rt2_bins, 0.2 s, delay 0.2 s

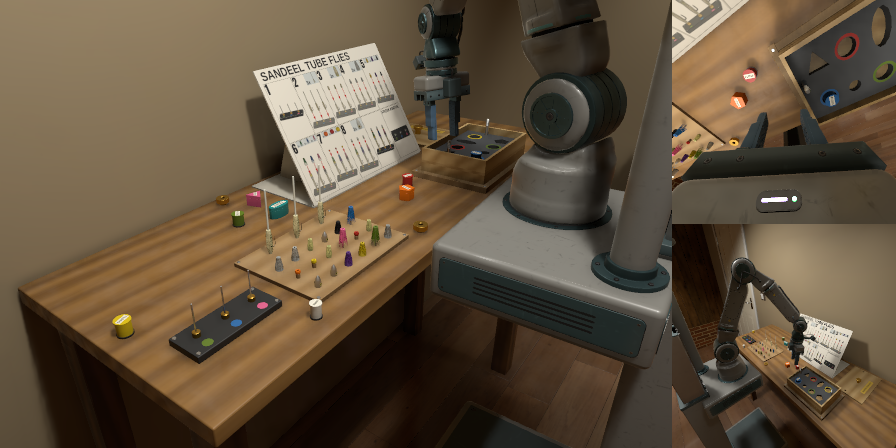R 357 -191 125, -14 6 -99, -44 -90 0, 46. Base. Camera -131 836 480, 54 -71 -46, -80 -60 -3

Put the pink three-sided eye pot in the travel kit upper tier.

0 139 164 127 126 121 123 147 128 128 128
